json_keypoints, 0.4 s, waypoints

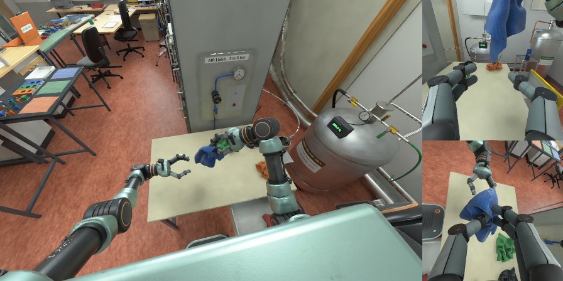R 476 -105 1184, 33 64 -69, 91 -1 42, 0, tips 0 -10 147, 12 6 148, -12 6 148. L 506 32 1015, -1 -100 -3, -100 1 0, 55, tips 0 36 145, 12 -36 146, -12 -35 147. Base. Head -12 52. Camera 127 -16 1689, 60 -13 -79, -21 -98 0
{"right": {"points": [436.7, -181.8, 1267.0, 467.3, -104.9, 1179.6, 485.4, -105.0, 1188.1], "thumb": [0.0, -10.1, 146.6], "index": [11.5, 6.2, 147.8], "middle": [-11.5, 5.5, 147.7]}, "left": {"points": [507.5, 152.0, 1019.0, 468.9, 32.5, 1014.7, 543.5, 31.7, 1015.0], "thumb": [0.0, 36.4, 145.1], "index": [11.5, -35.6, 146.3], "middle": [-11.5, -35.0, 146.5]}, "base": [0.0, 0.0, 0.000], "head": [-0.209, 0.909]}

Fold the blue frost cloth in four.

{"right": {"points": [425.7, -176.6, 1274.0, 456.3, -99.6, 1186.6, 474.4, -99.8, 1195.1], "thumb": [0.0, 18.3, 130.4], "index": [11.5, -16.9, 135.9], "middle": [-11.5, -16.1, 136.0]}, "left": {"points": [486.2, 149.7, 1012.8, 453.9, 28.4, 1018.1, 528.9, 31.6, 1018.6], "thumb": [0.0, 36.0, 145.3], "index": [11.5, -35.8, 146.3], "middle": [-11.5, -35.3, 146.5]}, "base": [-0.1, -0.1, 0.000], "head": [-0.206, 0.909]}
